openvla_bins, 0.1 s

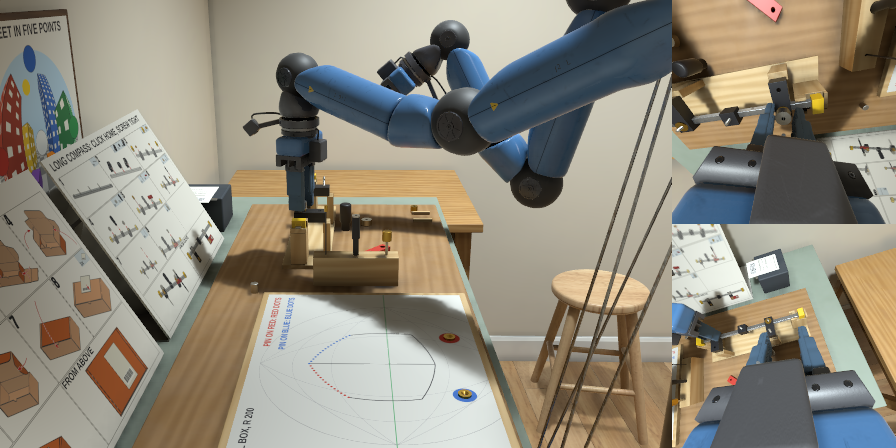R 52 -222 1392, -75 59 31, 14 -32 94, 40. L -63 -41 1240, 1 95 32, -38 30 -87, 27. Base. Camera 475, -1 -95 -32

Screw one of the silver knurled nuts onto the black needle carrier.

128 128 128 128 128 128 109 128 128 128 128 88 114 74 128 128 128
